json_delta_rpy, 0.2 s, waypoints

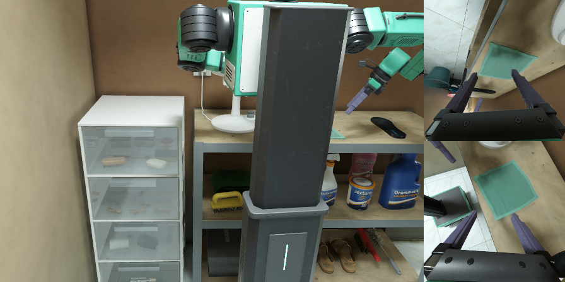R 387 -416 952, 27 46 -85, 86 -51 0, 80. L 393 -209 950, 27 -48 -84, 87 49 0, 80. Camera -829 289 1350, 91 -13 -39, -13 -99 3

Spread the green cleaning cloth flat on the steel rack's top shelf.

{"done": true}
